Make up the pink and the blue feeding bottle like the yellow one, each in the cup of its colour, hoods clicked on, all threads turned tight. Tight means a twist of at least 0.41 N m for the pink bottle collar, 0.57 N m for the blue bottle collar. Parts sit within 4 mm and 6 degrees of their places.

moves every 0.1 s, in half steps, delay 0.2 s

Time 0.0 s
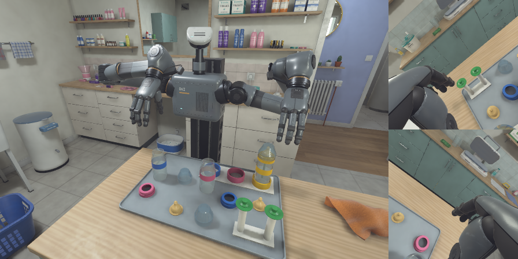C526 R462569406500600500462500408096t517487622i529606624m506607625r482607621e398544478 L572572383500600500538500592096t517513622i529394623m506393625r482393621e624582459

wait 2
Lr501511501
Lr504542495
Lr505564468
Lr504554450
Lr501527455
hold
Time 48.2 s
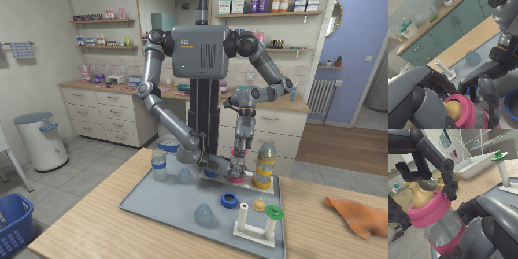C526 R544625406576544548554500416055t517512623i527582625m506583624r487542558e447563464 L545604405501600501533499594054t517493623i526423624m506423624r487458558e617559491

L504504500501600502500e528392411
L507504501501596502500
L505504502500596500500
L504504503501600502500
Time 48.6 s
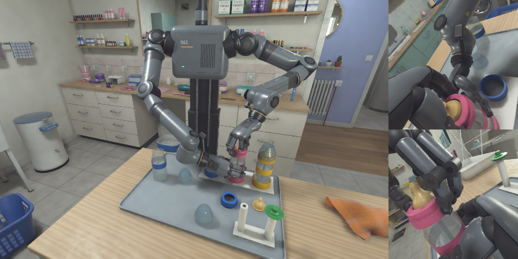C526 R544625406576544548554501416054t517512624i527582625m506583624r486542557e447563464 L544605406501600500593499537054t517492624i526422625m506422624r486457557e629531470

L502504503503608501500
L504504503502612499500
L504504503502614499500
L506504503503612498500
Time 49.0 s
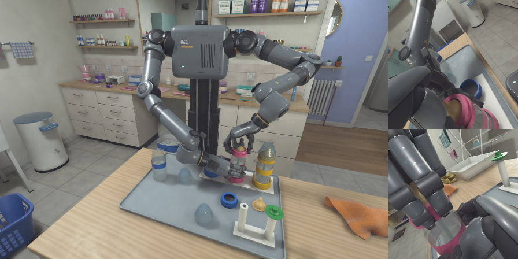C526 R544625406576544549554501416054t517512624i527582625m506583624r486542557e447563464 L544604407500600499593500463054t517492624i526422625m506422624r486457556e621535457

L506504503503614498500
L507504501501614497500
L506502499501614497500e446492441
L506502499501614497500e454456434
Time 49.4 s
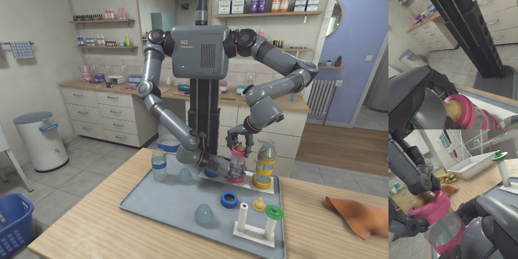C526 R544625406576544549554501416054t517512624i527582625m506583624r486542557e447563464 L545605407499600499537500407054t516492623i526422625m506422624r486457556e609539443

L505502497501614497500e457430432
L507502496502612499500e460424442
L509502495503612498500t506454488e463432454
L509502495501612497500e470442467
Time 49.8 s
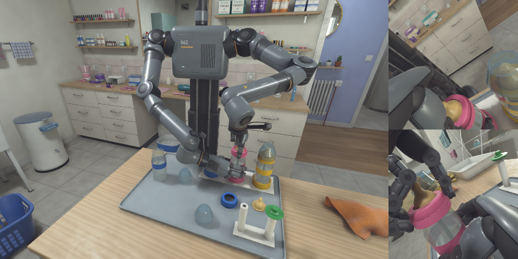C526 R544625406576544549554501416054t517512624i527582625m506583624r486542557e447563464 L546605407499600499457499410054t515493623i526423625m506422624r486457556e600527430

L507502496501612497500e476440474
L505500497501590497500e487452485
L503500498501548497500
L504502500501516497500
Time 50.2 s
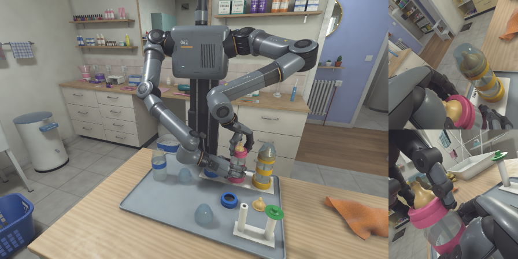C526 R544625406576543549554501416054t517512624i527583625m506583624r486542557e447563464 L546605406499600499408499461054t515493623i526424625m506423624r486457556e596517426

Lt507452489
L502500499
Lt503472497i499512498m500513496
Lt500497500i500501500m500501500
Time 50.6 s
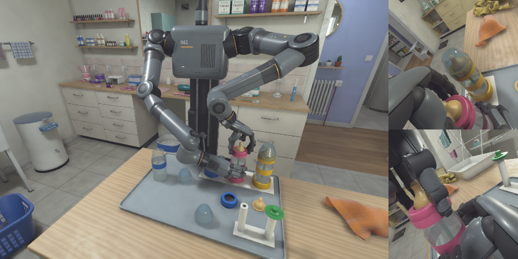C526 R544625406576543549554501416054t517512624i527583625m506583625r486542557e447563464 L547605406499600500402499482054t517494623i526424625m506424624r486457556e596514425

L503498498t499501500i500499500m500499500
Lt500501500i500498500m500498500
L500498500499478498500i500497500m500497500
L499498503499434498500t501500500i500497500m500497500
L497500504500402500500t501502500i501491500m500492500r500501503
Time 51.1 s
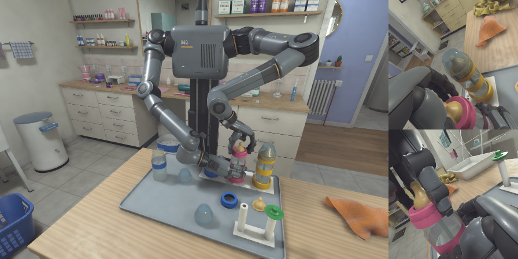C526 R544625406576544549554501416054t517512624i527583625m506583624r486542557e447563464 L547605406500600500402500481059t515498623i526423625m506422624r486457556e596515425

L496500505500390500500t502506500i501486500m500487500r500501505e507508505
L496500505500388500500i501488500r500501505
L495500503500388500500t501502501r500501505
L495500503500388500500t500497501r500501505e535496522
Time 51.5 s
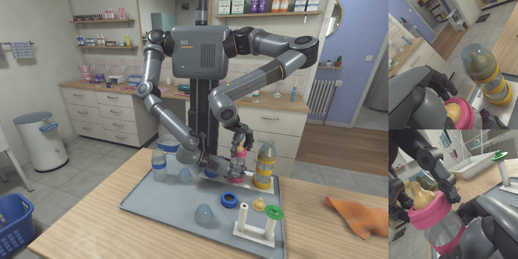C526 R544625406576544549554500416054t517512624i527582625m506583624r486542557e447563464 L547605407500600500438500422074t517502623i527411625m506412625r487458560e597517426

L494500501498386501500t500495500r500501504
L495500498498386501500r500501503
L496500500499388503500
L496498500499388503500e559478552
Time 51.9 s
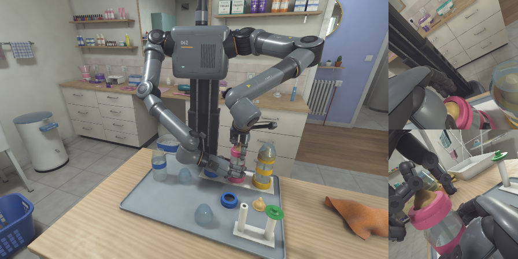C526 R544625406576544549554500416054t517512624i527582625m506583624r486542557e447563464 L546605407501600499514499401076t517500624i528408625m506408624r487459565e606516432

L495498498499388503500
L495500496499388503500e551462554
L495500496498388501500
L498498497498400501500
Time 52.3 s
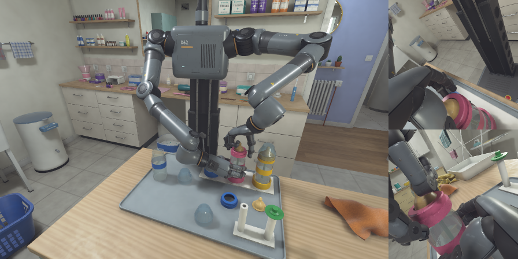C526 R544625406576544549554500416054t517512624i527582625m506583624r486542557e447563464 L545605407501600500582499443075t517499623i528408625m506408624r487460566e618510443

L497498499499426503500
L497498499499444503500
L497500499499450503500
L497500499498452501500
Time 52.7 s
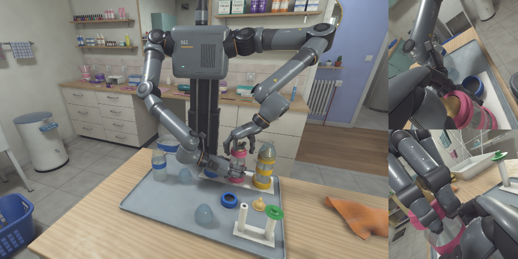C526 R544625406576544549554500416054t516512624i527582625m506583624r486542557e447563464 L545605406502600500600498500075t517499623i528408625m506408624r487460566e623505450

L496500500498454501500
L497498502499454503500e520530535
L498500501499452503500
L502500499498450501500
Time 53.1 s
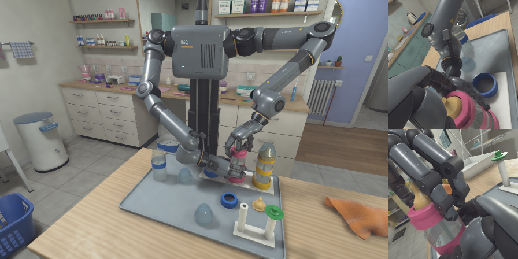C526 R544625406576544549554500416054t516512624i527582625m506583624r486542557e447563464 L545605406501600500592499538075t517499623i528408625m506408624r487460566e627506457

L501500497499444498500
L498500497499426498500
L500500496498406501500
L503500496497394502500
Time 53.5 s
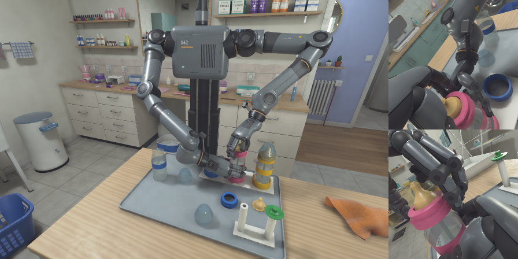C526 R544625406576544549554500416054t516512624i527582625m506583624r486542557e447563464 L545605405501600501570498571075t517499623i528408625m506408624r487460566e629516463

L503500496497392499500
L503500496497390499500
L502500499499388498500
L503500501499388498500e423614477
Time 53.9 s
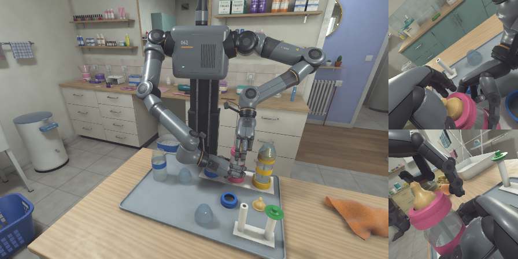C526 R544625406576544549554500416054t516512624i527582625m506583624r486542557e447563464 L546605405500600500500500600075t517499623i528408625m506408624r487460566e625536465

L501500502501394497500e417594471
L499500503501416497500
L497500502501440497500t500499501e452530467
L496500500502452499500e482456419
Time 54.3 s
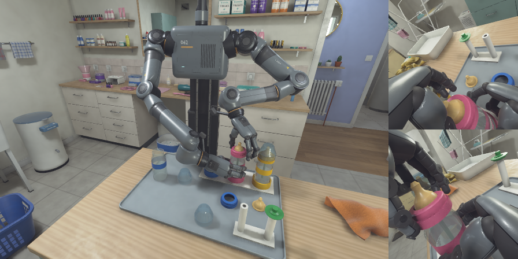C526 R544625406576544549554500416054t516512624i527582625m506583624r486542557e447563464 L547605405499600500429500570076t517500623i528408625m506408624r487460566e610556461

L500500500502454499500e493412394
L506500499501460497500e492420417
L503500501502478499500
Lt501499500
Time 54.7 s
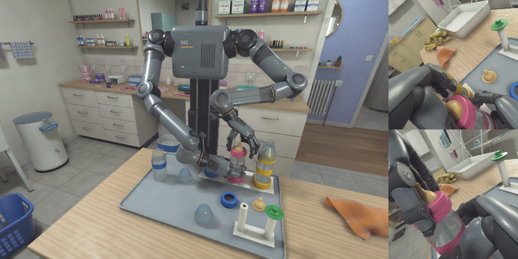C526 R544625406576544549554500416054t516512624i527582625m506583624r486542557e447563464 L547606405500600499408500540075t516500624i528408625m506408624r487460566e607545445

hold
L501500497500500500500
Rt506545486i498475495 L496500497t501501500i500503500m500505500e498494492
L487500498i500504500e489492485
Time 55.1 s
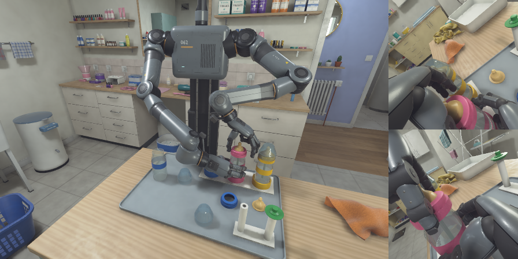C526 R544625406576544549554500416054t517512624i527582625m506583624r486542557e447563464 L547605406500600500406500535076t516500624i528408625m506408624r487460566e607544444

L486500499m500505500e488496486
L491500500i500504500m500505500e492498493
Li500504500m500505500
Li500504500m500505500
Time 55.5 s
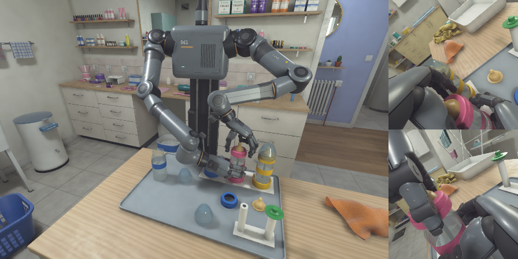C526 R544625406576544549554500416054t517512624i527582625m506583624r486542557e447563464 L545606405500600500406500535072t517501624i527411625m506413625r487460566e605543442

Li500504500m500505500
Li500504500m500501500
L500500500500516500500i500504500m500499500
L499500498500558500500i500505500m500499500
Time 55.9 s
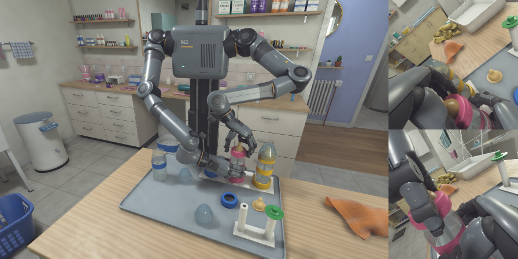C526 R544625406576544549554500416054t517512624i527582625m506583624r486542557e447563464 L545606405500600500406500535067t517501624i527417625m506418625r487460566e605543442

L499500498502594499500i500505500
L498500501502610499500i500505500e564424524
L499500503501614502500t500499500i500501500m500501500
L499500503501612502500t500486501i500506499m500507499r500500499
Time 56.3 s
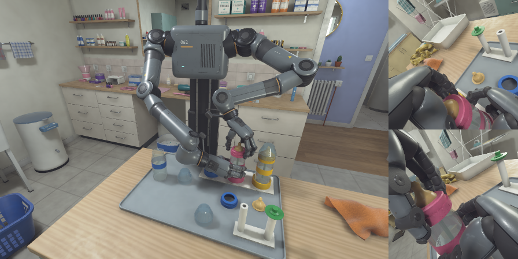C526 R544625406576544549554500416054t517512624i527582625m506583624r486542557e447563464 L544606405501600500441500581065t517501624i526421625m506417625r487460566e614532444

L497500502501612502500t501469499i499513498m500514497r500500497
L497500502501610502500t502455493i498521495m500520494e538422543
L499500503501612502500t502459493i498521495r500500497
L501500502501612502500t503457490i498524494m500521494r500500497
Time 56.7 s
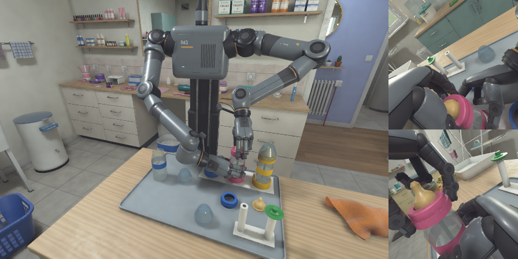C526 R544625406576544548554500416054t517512624i527582625m506583624r486542557e447563464 L544606405501600500518500598054t517493624i526423625m506421624r487460564e625516454

L503500501503600501500i498524494
L502500499501572502500r500500497
Rt504545486 L501500497501550502500r500500497
L502500499500540500500
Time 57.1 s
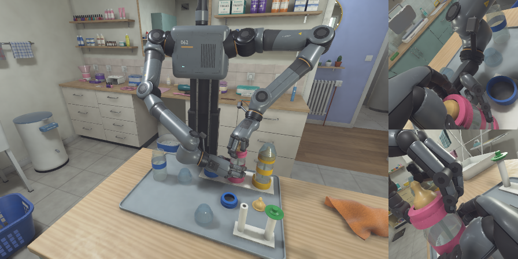C526 R544625406576544548554500416054t518512624i527582625m506583624r486542557e447563464 L544606406501600500578500563054t517493624i526423624m506422624r487460561e626506456

L501500497500538500500r500499497
L499500498500540500500
L501500497500528500500
L503500496500512500500r500499499
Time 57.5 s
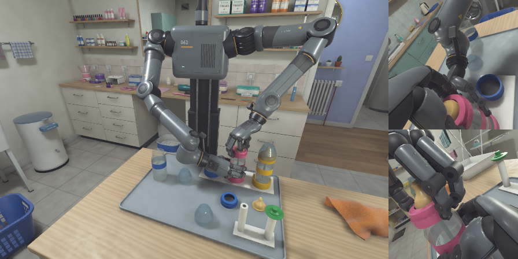C526 R544625406576544549554501416054t518512624i527582625m506583624r486542557e447563464 L543606406500600500593500537054t517493624i526424624m506422624r487459557e622498449

hold
Rt502545486i498475495
Lt503459492i498523495m500519495r500499500
L501498497t501480498i499511498m500510498
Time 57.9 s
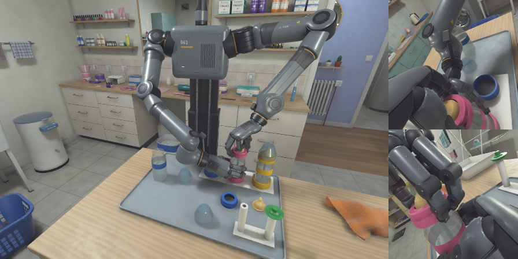C526 R544625406576544549554501416054t518512624i527582625m506583624r486542557e447563464 L544606406499600500595501532054t517493624i526424624m506422624r487458557e619495447

Lt499500500i500500501m500501500r500501500
Lt500501500i500499500m500499500r500501500
L501496497t500501500i500498500m500498500
L500498500501492497500t500501500m500498500
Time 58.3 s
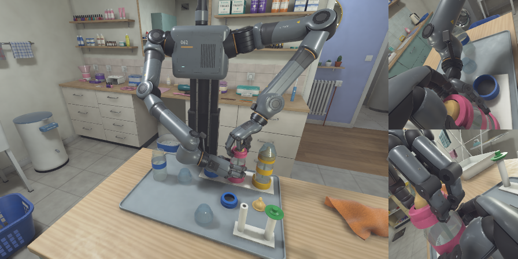C526 R544625406576544549554501416054t518512624i527582625m506583624r486542557e447563464 L544606406499600500595501532057t518495624i526422625m506421624r487458557e619495447

L497498499501480497500t499502500i500498500m500497500
L500500500500470500500t499507500i501488500m500490500r500501504
L502500499500466500500t499508499i502484499m500489500r500501505
L503500498500466500500t500504499i501489499r500501505
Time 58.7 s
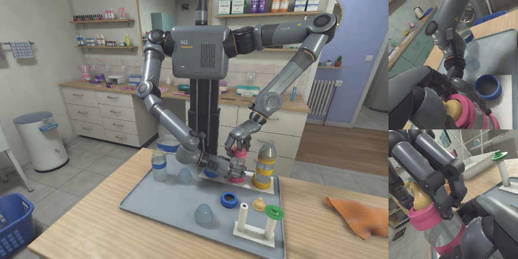C526 R544625406576544549554501416054t516512624i527582625m506583624r486542557e447563464 L543605406500600500590500544065t517498624i527418625m506416624r487459557e623500452

L499500498498468501500t500498500i500497500r500501506
L500500500498464501500r500500505e505520513
L500500500500438500500r500500504
L499500498500408500500
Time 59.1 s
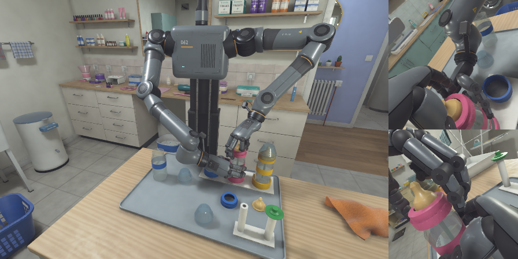C526 R544625406576544549554501416054t516512624i527582625m506583624r486542557e447563464 L544605405500600500576500565076t517501624i528407625m506408624r487460565e626506456

L499500498498392501500
L499500498497390499500
L499500498499390498500
L500502500499388498500
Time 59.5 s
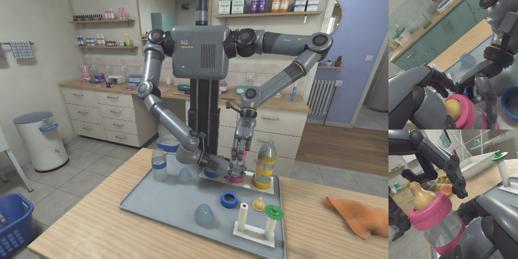C526 R544625406576544549554501416054t516512624i527582625m506583624r486542557e447563464 L544605405500600500512500599075t517500624i528408625m506408624r487460566e625517455

L501502502499390498500e440586454
L499502503502390499500e431574451
L499500503501388497500
L499502503501394497500e434562468
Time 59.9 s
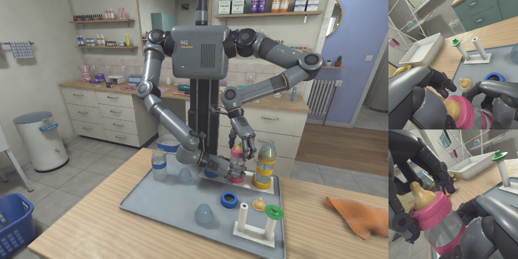C526 R544625406576544549554501416054t516512624i527582625m506583624r486542557e447563464 L545605405499600500435500576075t517500624i528408625m506408624r487460566e614535446

L497502504501430497500
Le480506486
L499500503502496499500
hold
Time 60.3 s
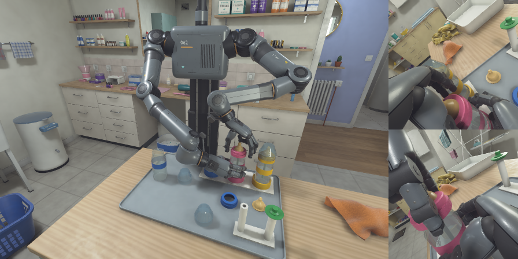C526 R544625406576544549554501416054t516512624i527582625m506583624r486542557e447563464 L545605405500600499406501534075t517500624i528408625m506408624r487460566e605543442

Li500501500m500502500
L498502501t500497500i500504500m500505500
L498504501
L499502503t500497500i500504500m500505500
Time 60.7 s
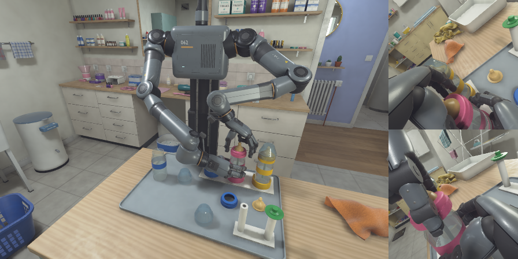C526 R544625406576544549554501416054t516512624i527582625m506583624r486542557e447563464 L545606405500600500406500534073t517499624i528409625m506410624r487460566e605543441

Lt500497500i500504500m500505500
Lt500497500i500504500m500505500
Lt500497500i500504500m500505500
Lt500497500i500504500m500501500
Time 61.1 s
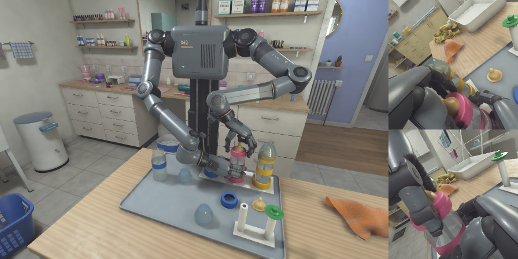C526 R544625406576544549554501416054t516512624i527582625m506583624r486542557e447563464 L545606406500600500406500534064t517495624i527414625m506416624r487460566e605543442

Rt505545486i499476495 L499500498500506500500t500497500i500504500m500499500
L499502498500542500500t500497500i500505500m500499500
L499502498500582500500t500496500i500505500
L498500501503604501500t500501500i500500499e559426519
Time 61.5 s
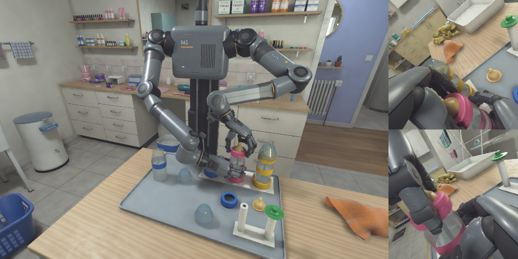C526 R544625406576544549554500416054t517512624i527582625m506583624r486542557e447563464 L544606405500600500411501546059t517492624i527418625m506416624r487460566e607541442

L499498503503612501500t500485499i500506499m500507499r500500499
L499500503501612502500t501469495i499514498m500515497r500500497
L498500501500612500500t502455488i498521496m500522494
L500500500500612500500r500500497e547416547
